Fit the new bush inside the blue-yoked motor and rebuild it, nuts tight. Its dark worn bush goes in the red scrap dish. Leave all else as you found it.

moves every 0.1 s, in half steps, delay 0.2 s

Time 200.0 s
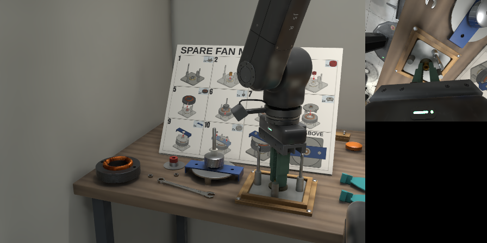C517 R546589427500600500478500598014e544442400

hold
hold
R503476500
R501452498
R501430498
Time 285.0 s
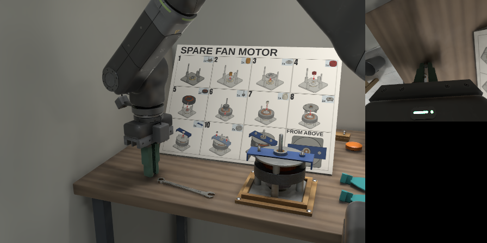C517 R479593448501600500560499580009e514463400

R548468484500436500500
R570462476500418500500
R583458471500410500500
R588458472500406500500
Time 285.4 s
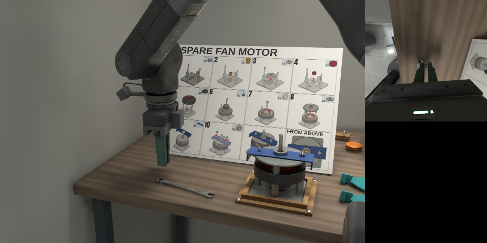C517 R489585446500600501517499598009e520455397

R588458472500404500500
R589458471500404497500
R589458471501404498500
R589458471500404500500
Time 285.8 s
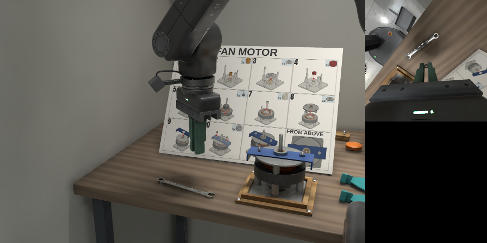C517 R505577441499600500457499590009e533443392

R588460472500406500500
R581464475500410497500
R560476478500424497500
R540490485500440500500
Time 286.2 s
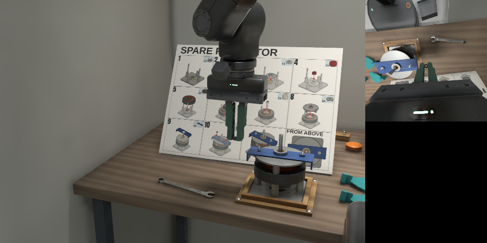C517 R527567434499600500405499532009e547433386

R527504491500454500500
R522512494500464500500
R514510495500480500500
R504504498500494500500
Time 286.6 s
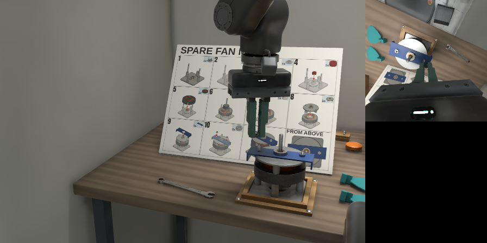C517 R535566431500600500401500489009e553430382

R501500498
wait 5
R502500497
R502504497
R504506498
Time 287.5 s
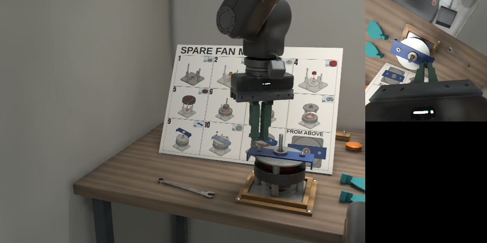C517 R536567431500600500401500484009e552431383

R503508500
R501508498
R501508498
R501508498
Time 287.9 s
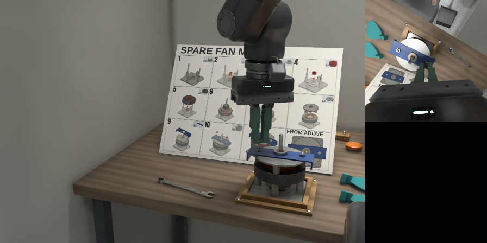C517 R536568431500600500401500484009e552431384

R503508500
R501508498
R501508498
R501508498
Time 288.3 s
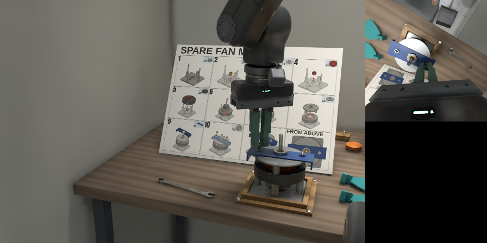C517 R536570431500600500401500484009e551432386

R503506500
hold
R501498498
hold
hold
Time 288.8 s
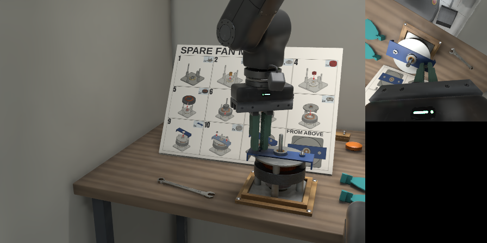C517 R536572431500600500401500484009e550433387

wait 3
R503498500500530500500
R503498500500562500500
R503500500500586500500
R503500500500602500500
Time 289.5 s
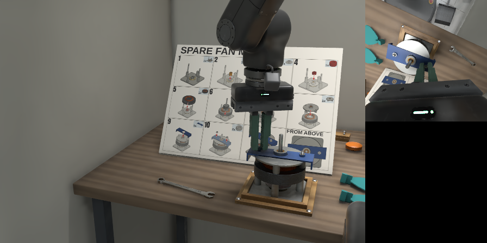C517 R536572431500600500400500492009e550433387

R503500500500608500500
R503500500500610500500
R503500500500610500500
R503500500500610500500
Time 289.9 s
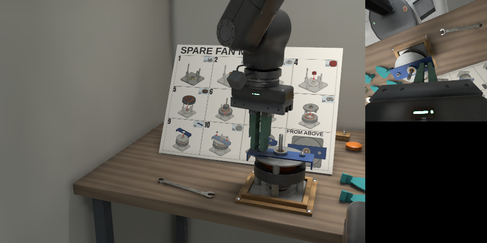C517 R536572431500600500427500568009e550433387

R503500500500610500500
R503500500500610500500
R503500500500610500500
R503500500500612500500
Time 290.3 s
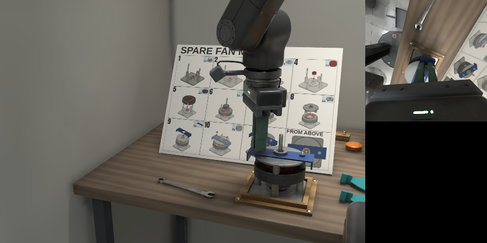C517 R536572431500600500502500600009e550433387

R503500500500612500500
R503500500500610500500
R503500500500610500500
R503500500500610500500
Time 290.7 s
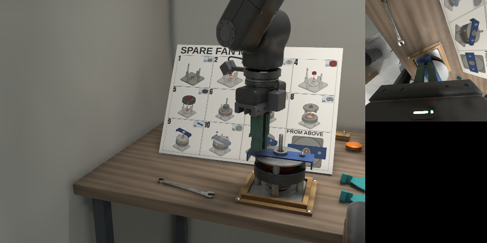C517 R536572431500600500568500573009e550433387

R503500500500610500500
R503500500500610500500
R503500500500610500500
R501500498500610500500
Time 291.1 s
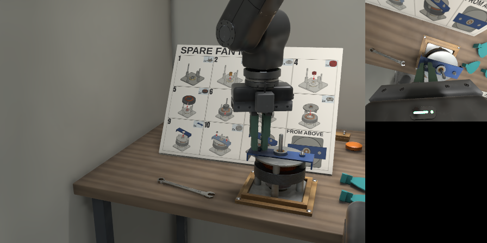C517 R536572431501600500599499488009e550433387

R501500498500610500500
R501500498499610502500
R503500500499610502500
R503500500500612500500
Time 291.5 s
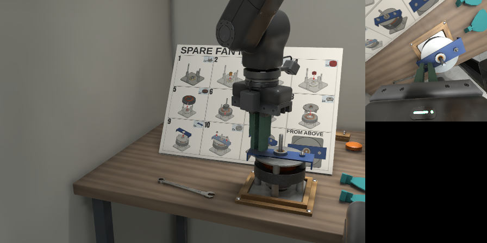C517 R536572431500600500558499419009e549433387

R501500498500612500500
R501498498500608500500
R501500498500594500500
R501500498500574500510
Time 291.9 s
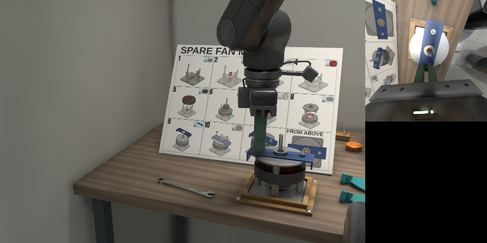C517 R536572431500600500478500402009e550433387

R501500498500542500500
R503498500500514500500
hold
R501498498500494500500
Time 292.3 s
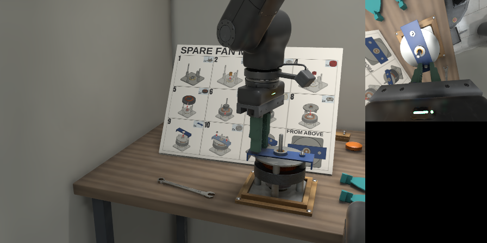C517 R536572431500600500439500421018e550433387

R501500498500464500500
R501500498500430500500
R501500498500406500500
R502498497500394500500
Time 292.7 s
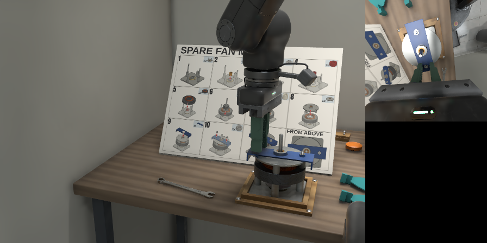C517 R536572431500600500447500415019e550433387

R504498498500390500500
R503498500500390500500
R501500498500390500500
R501500498500390500500
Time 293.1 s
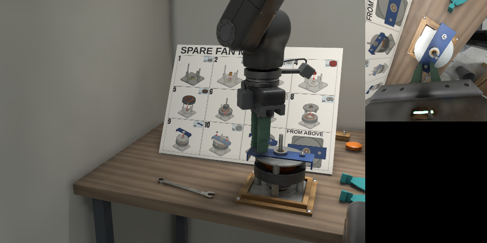C517 R536572431500600500520500402019e550433387

R501500498500390500500
R501498498500390500500
R501498498500390500500
R503498500500390500500
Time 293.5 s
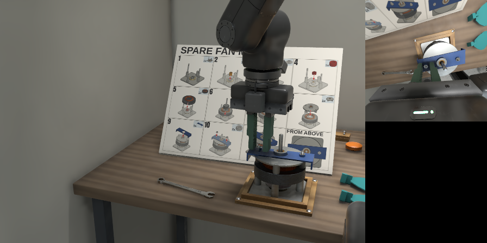C517 R536572431501600500591499458019e549433387

R503500500500390500500
R501500498500390500500
R501500498500390500500
R501498498500390500500
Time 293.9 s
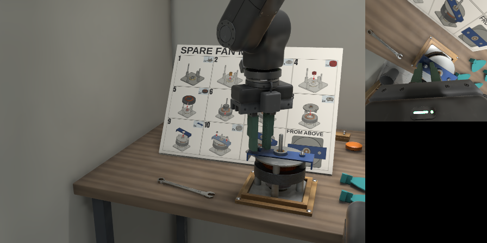C517 R536572431501600500592499539019e550433387

R501498498500390500500
R501498498500390500500
R502500501500390500500
R503500500500390500500
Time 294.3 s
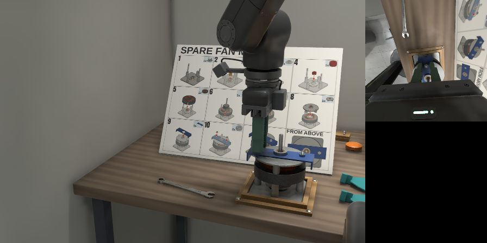C517 R536572431500600500533500594019e550433387

R501500498500390500500
R501498498502390501500
R501498498502390501500
R501498498500390500500
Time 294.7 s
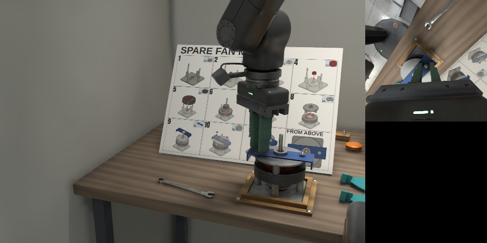C517 R536572431500600500452500588019e550433387

R501500498500400500500
R501500498500416500500
R503498500500450500500
R503498500502482501500
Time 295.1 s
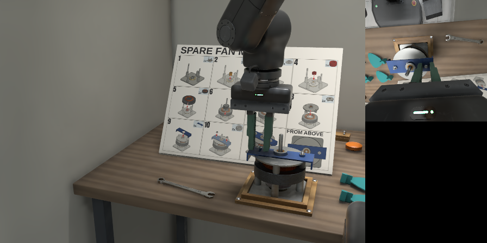C517 R536572431500600500407500536019e550433387

hold
R501500498500500500481
hold
hold
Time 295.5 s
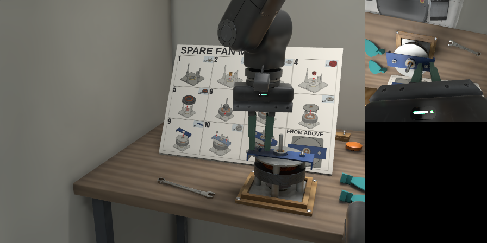C517 R536572431499600500401499514019e550433387

hold
hold
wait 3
R501498498500536500500
R501498498500574500500
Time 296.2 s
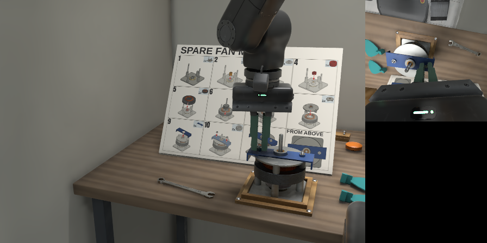C517 R536572431500600500401500514009e550433387

R501498498500596500500
R501498498500604500500
R501498498500608500500
R501498498500610500500
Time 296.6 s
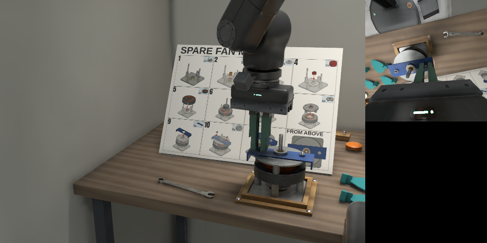C517 R536572431500600500413500549009e550433387

R501498498500610500500
R501498498500610500500
R501498498500610500500
R501498498500612500500
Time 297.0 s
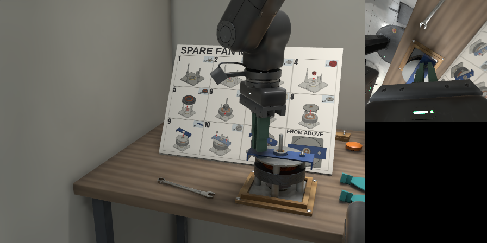C517 R536572431500600500486500599009e549433387

R501498498500612500500
R503498500500610500500
R503498500500610500500
R503498500500610500500
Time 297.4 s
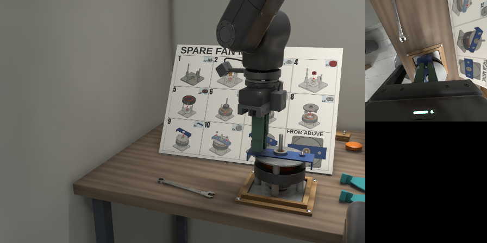C517 R536572431500600500556500583009e549433387

R503498500500610500500
R503498500500610500500
R503498500500610500500
R503498500500610500500
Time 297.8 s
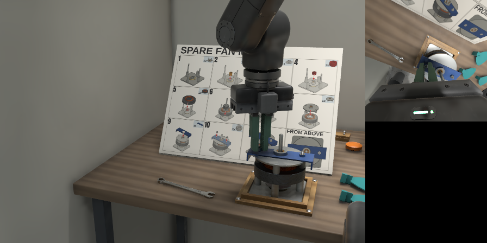C517 R536572431500600500600500504009e549433387

R503498500500610500500
R503498500500610500500
R503498500500612500500
R503498500500612500500
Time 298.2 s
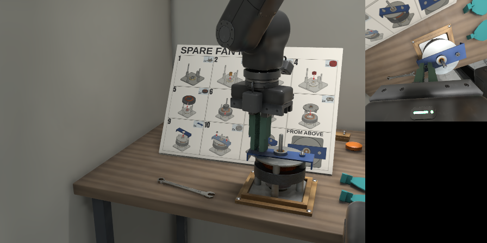C517 R536572431500600500577500436009e549433387

R503498500500610500500
R504498498500608500500
R504498498500600500500
R504498498500584500510
